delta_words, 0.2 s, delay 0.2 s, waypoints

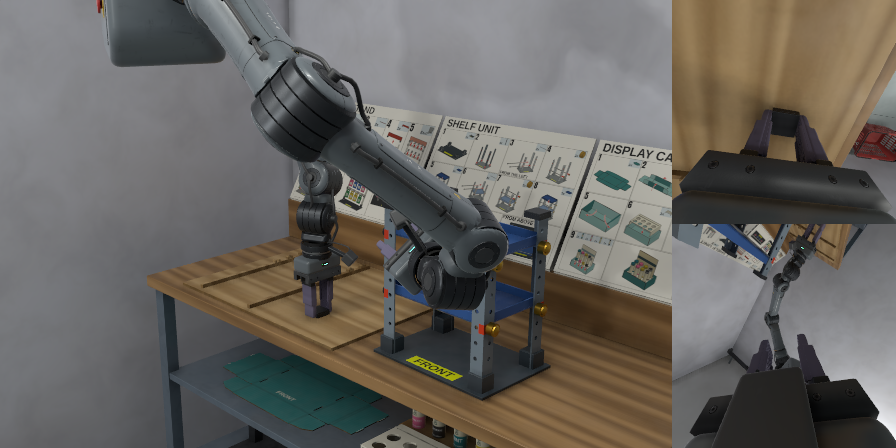R 90 414 1313, -30 0 96, -70 68 -22, 38. L -46 732 1820, 1 100 -1, -73 0 -68, 34. Base. Camera 754, 0 28 96, 100 1 0

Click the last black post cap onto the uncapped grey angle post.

R right 0 L up 18 cw 1 close 34 B500500500
